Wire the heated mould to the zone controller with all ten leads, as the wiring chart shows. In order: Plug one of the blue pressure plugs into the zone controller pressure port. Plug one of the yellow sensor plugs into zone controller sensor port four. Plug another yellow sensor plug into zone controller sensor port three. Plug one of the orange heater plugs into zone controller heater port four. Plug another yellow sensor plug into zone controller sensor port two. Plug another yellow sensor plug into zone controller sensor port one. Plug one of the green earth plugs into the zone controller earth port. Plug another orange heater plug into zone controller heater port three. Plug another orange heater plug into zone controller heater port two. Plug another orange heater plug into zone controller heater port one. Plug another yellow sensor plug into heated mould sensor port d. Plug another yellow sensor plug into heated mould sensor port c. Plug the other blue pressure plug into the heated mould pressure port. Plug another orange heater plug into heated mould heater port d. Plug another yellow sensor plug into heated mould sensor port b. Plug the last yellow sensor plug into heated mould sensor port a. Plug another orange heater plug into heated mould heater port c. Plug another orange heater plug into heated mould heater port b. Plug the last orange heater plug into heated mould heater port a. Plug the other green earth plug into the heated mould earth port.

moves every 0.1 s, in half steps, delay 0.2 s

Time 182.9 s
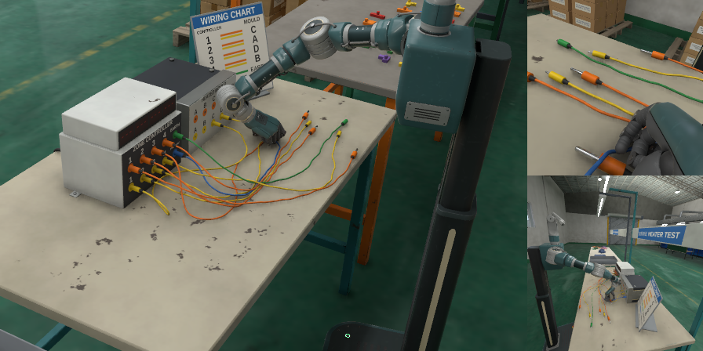C532 R520777747511589544597500476013t517526608i518564607m506543574r490540566l479539559e553690743

R501508499499500501500t500506499
R501506499t500500499i500496501
Ri500496501
Rt500498500i501496501
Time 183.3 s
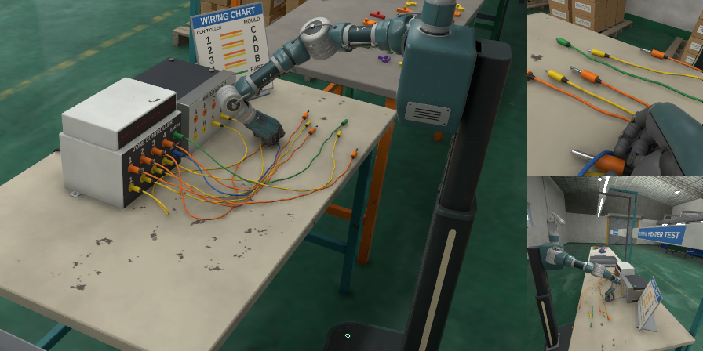C532 R520778747511589544597500476007t518530606i518560607m506543574r490540566l479539559e553690743

Ri501496501
Rt500502500i500499500
Rt500508498i500495497m500500498r500500498l500500499
Rt501513495i502490494m500500497r500500497l501500497
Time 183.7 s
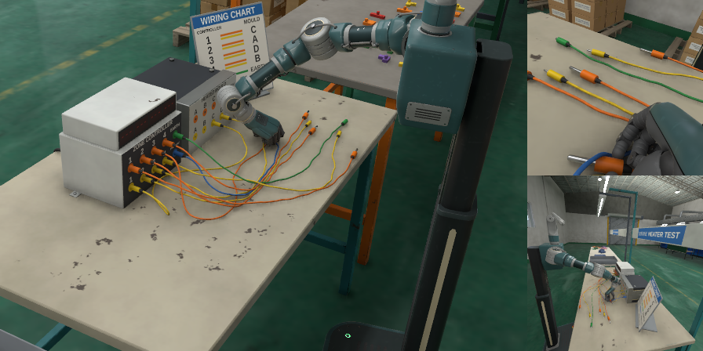C532 R520778746511589544597500476007t518529606i519557607m506543574r490540566l479539559e553691743

Rt501514494i502488493m500500497
R501502490t501514493i502487493m500500497r500500497l501501497
R499502483i499486492m500500497r500500497
R497500470m500500497l500500498
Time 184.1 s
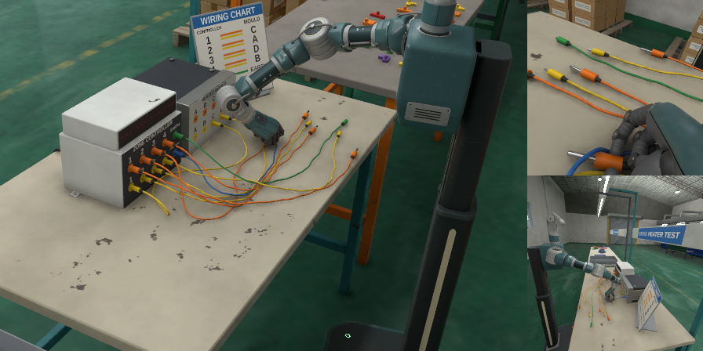C532 R520778746511589544597500476004t519532606i523558608m506544571r490540563l479539556e553691743

R495500461t501513493i501485492m500500497r500500497l500500498
R494498455
R494494455t501514493m500500497r500501497l500501498
R495484463500500500500
